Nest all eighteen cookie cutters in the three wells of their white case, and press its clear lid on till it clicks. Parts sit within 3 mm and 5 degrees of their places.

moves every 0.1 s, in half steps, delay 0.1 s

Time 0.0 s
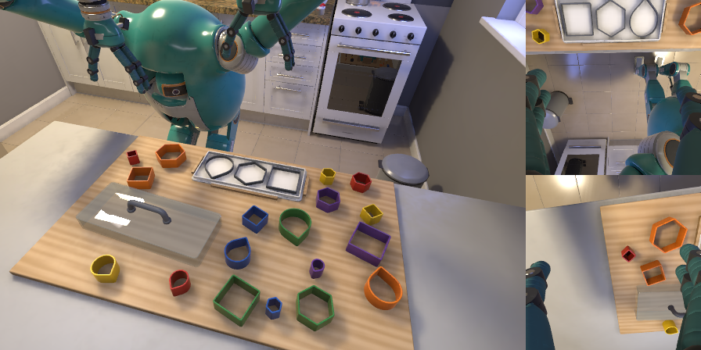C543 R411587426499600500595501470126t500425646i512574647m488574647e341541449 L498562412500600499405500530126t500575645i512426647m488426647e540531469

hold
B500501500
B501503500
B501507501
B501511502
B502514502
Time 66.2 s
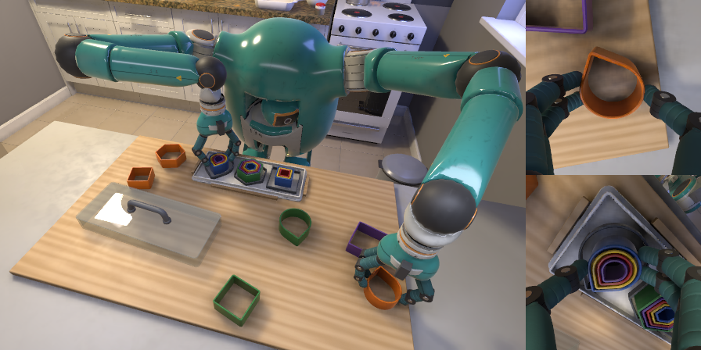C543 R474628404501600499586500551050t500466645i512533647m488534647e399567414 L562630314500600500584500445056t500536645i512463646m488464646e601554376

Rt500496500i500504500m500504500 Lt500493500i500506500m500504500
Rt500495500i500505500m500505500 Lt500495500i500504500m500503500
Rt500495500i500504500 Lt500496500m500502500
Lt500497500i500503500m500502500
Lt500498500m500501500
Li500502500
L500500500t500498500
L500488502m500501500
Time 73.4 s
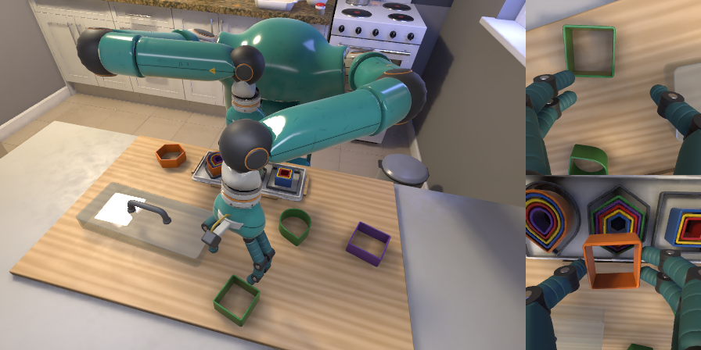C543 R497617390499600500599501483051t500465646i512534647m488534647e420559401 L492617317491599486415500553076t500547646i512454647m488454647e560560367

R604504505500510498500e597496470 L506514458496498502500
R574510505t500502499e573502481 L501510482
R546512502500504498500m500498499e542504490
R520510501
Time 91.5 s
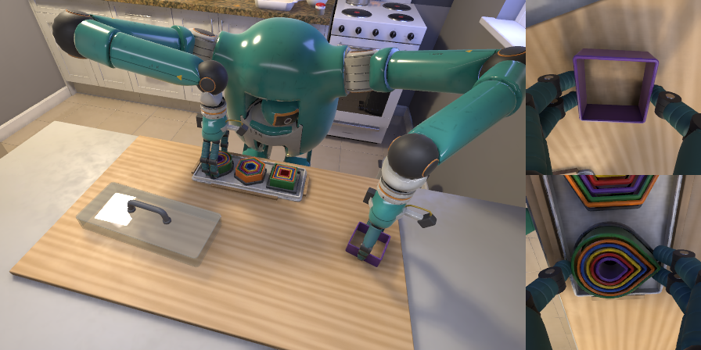C543 R474629403500600501477501403082t500448645i512548647m488548647e402556416 L561630341500600500445500416067t500543645i512459646m488459646e619555386

Lt500494500i500504500m500505500
Lt500496500i500502500m500503500
L500498500t500498500i500502500m500502500
L500486502t500499500i500501500
R500496500 L496470506m500501500
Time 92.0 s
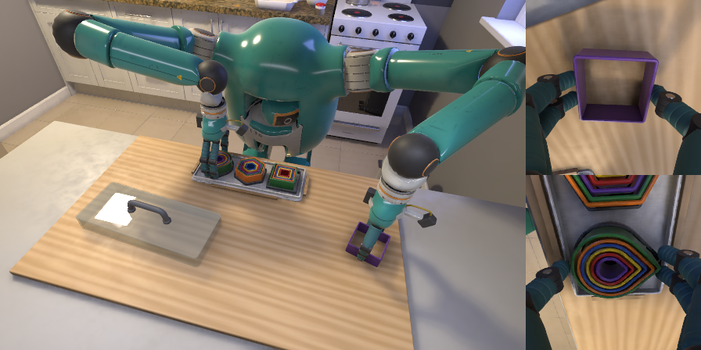C543 R474629403500600501477501403088t500447645i512552647m488552647e402556416 L561630341500600500445500416069t500544646i512458647m488458647e619555386

R500484500 L481452519500496500500t500497500i500502500m500502500
R500470498 L464442538500492498500t500494500i500503500m500504500
R492446490500502500500 L443450566500488498500t500493500i500504500m500505500e484468503
R481426475t500507500i500496500m500496500 L426468587500484500500e476466499
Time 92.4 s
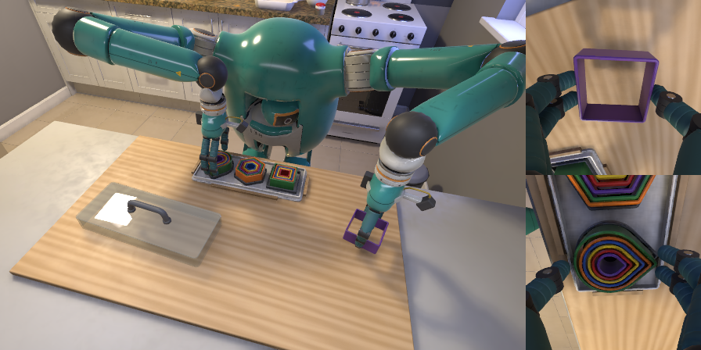C543 R474626402500600501477501403088t500447645i512552647m488552647e402554417 L558620345500600500448500415069t500544646i512458647m488458647e618552387

R464418446500502500500t500515500i500488500m500489500 L416484596500480500500i500505500m500506500e466468491
R449424422500504500500t500513500m500488500 L412496600502480500500m500505500e451468482
R438446403500506500500t500507500i500488500m500488500 L410502600502480502500t500496500i500504500
R431470391500506500500t500503500i500488500m500488500e498504500 L410502600500480502500i500503500m500504500
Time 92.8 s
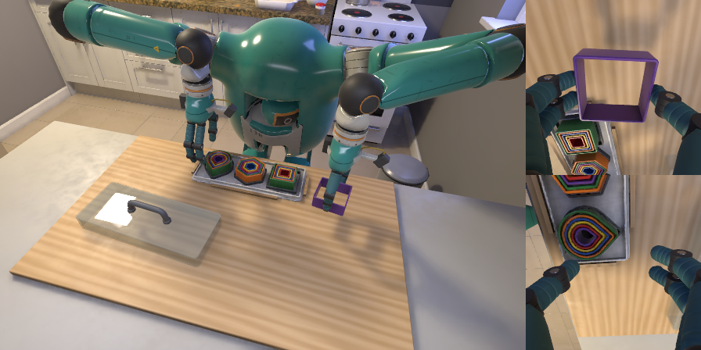C543 R467610391500600501475501403067t500458645i512543647m488543647e399550422 L540616365500600499460499408068t500544646i512458647m488458647e611545386

R429490389500504500500t500503500i500488500m500488500 L418502592500480500500t500497500
R431498389498504500500t500511500i500488500m500488500 L428504581502482500500
R434506397498506502500t500512500i500489500m500489500 L445510560502488502500t500495499
R442510409t500512500i500495500m500494500 L466514537502494502500t500494499i500504499m500505499
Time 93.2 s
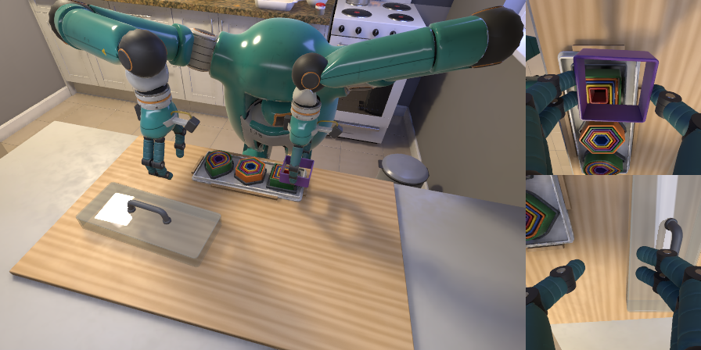C543 R452605367501600501471501404048t500464646i512529647m488529647e399552420 L522616385500600499473499404069t500544646i512458647m488458647e594538381

R459514434498502502500t500505500i500496500m500496500 L485510517502496502500
R476516457498502502500t500505500 Lt500495500i500504500
R491510480t500506498i500494498m500494498 Lt500496500i500503500m500503500
Rt500503500i500499500m500499500 Lt500497500i500502500m500502500
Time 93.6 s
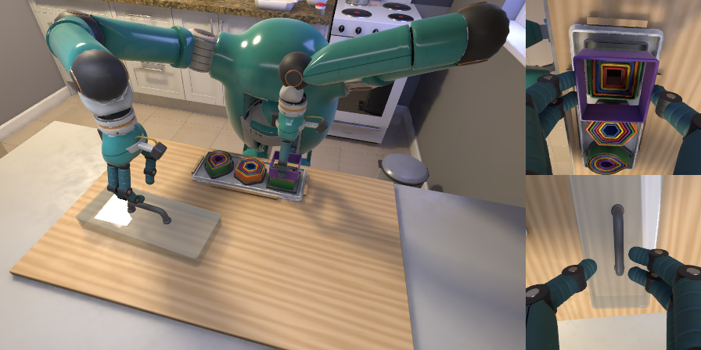C543 R443607352500600501469501405030t500475646i512523647m488522647e402556415 L517618390499600500477499403068t500544645i512458646m488459646e588537380

Lt500498500
Rt500499501
Lt500496500m500503500
L500504498t500494500i500503500m500504500
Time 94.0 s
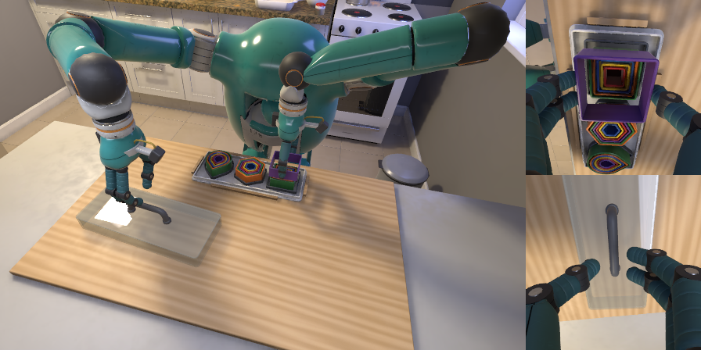C543 R443608352500600500469500405026t500478646i512521647m488521647e403556415 L517618390499600500477500403069t500545646i512458646m488458647e588537380

L498510500500502502500i500504500
L498516500
L500522500t500495500
L500532500t500496500i500503500e490504494
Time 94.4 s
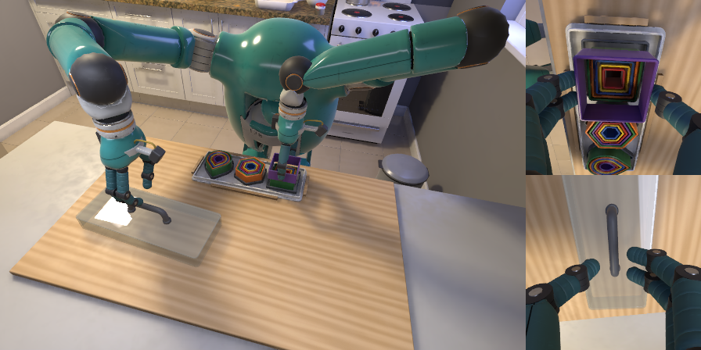C543 R443608352500600500469500405026t500477646i512521647m488521647e403556415 L517621390498600500476499403068t500544646i512458647m488458647e588538379

L500536500m500503500
L500528500
L502522500t500497500i500502500
L500512500t500499500i500501500m500501500
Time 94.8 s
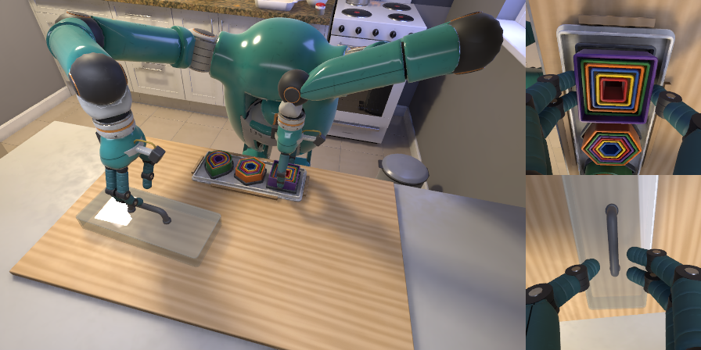C543 R443608352500600500469500405026t500477646i512521647m488521647e403556415 L517628390498600500476499403069t500544646i512458647m488458647e586540377

Lt500501500i500499500m500499500
Lt500502500i500498500m500498500
Lt500503500i500496500m500496500
Lt500504500i500495500m500495500
Lt500504500i500495500m500495500
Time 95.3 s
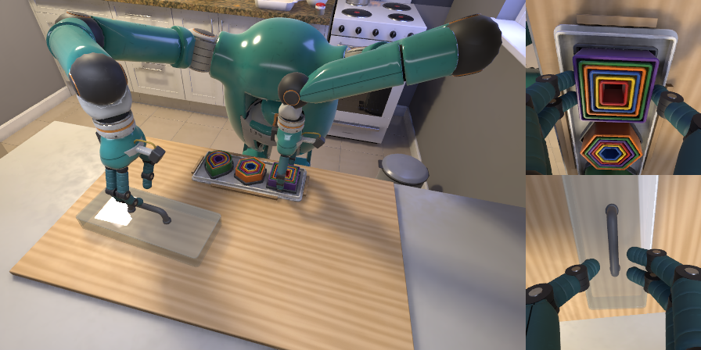C543 R443608352500600500469500405026t500477646i512521647m488521647e403556415 L517629390498600500476499403073t500546646i512456647m488456647e586541377

hold
Lm500498500
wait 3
L500498500
L500484500
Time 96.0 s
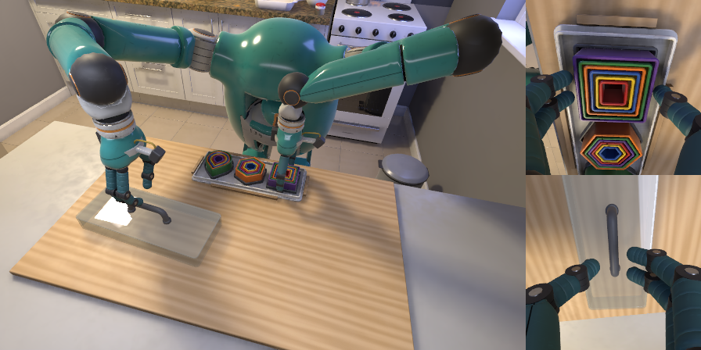C543 R443608352500600500469500405026t500477646i512521647m488521647e403556415 L517629390498600500476499403081t500550646i512452647m488452647e586541377

L502468498
L514448493
L533436481
L562444467
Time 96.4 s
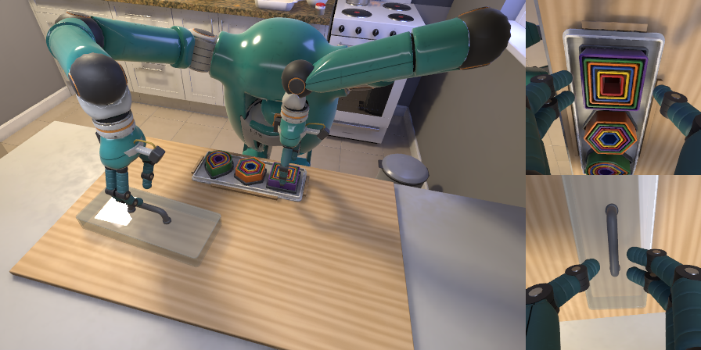C543 R442608352500600500469500405026t500477646i512521647m488521647e403556415 L519620389498600500476499403081t500550646i512451647m488452647e589539379

L588460452e600514540
L607480441500500498500e608526547
L617494435e606538551
L619500433e596546552
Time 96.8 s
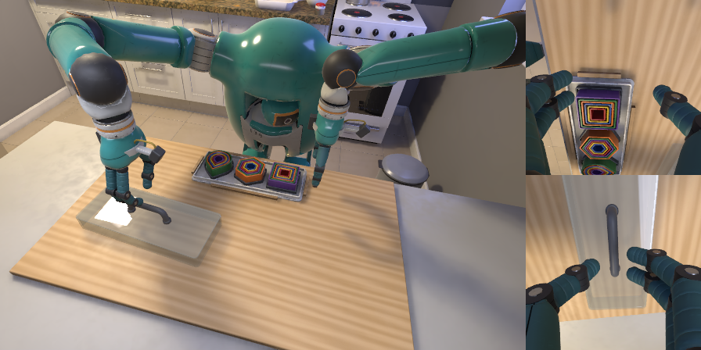C543 R443608352500600500469500405026t500477646i512521647m488521647e403556415 L539613378498600500476499403081t500550646i512451647m488452647e610541388

L619502431e582546554
L611504437500500496500e564538549
L601506444e546530540
L572510459
